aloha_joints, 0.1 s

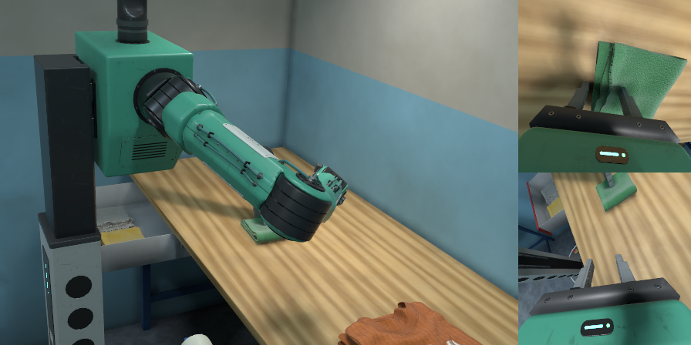R joints 40 78 -66 125 101 -49 -38, 395 -253 1006, 0 63 -77, 94 -27 -22, 42. L joints 35 31 -61 94 52 -80 46, 521 127 819, -1 -17 -98, -7 -98 17, 58. Torso joints 781. Base. Camera -367 -1408 1696, 46 81 -37, 88 -47 6
[0.609, 0.546, -1.065, 1.633, 0.907, -1.389, 0.811, 0.52, 0.701, 1.360, -1.153, 2.187, 1.766, -0.862, -0.666, 0.39, 0.781, 0.000, 0.000, 0.000]

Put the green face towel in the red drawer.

[0.607, 0.544, -1.065, 1.628, 0.907, -1.385, 0.809, 0.48, 0.702, 1.359, -1.153, 2.186, 1.767, -0.862, -0.666, 0.39, 0.781, 0.000, 0.000, 0.000]
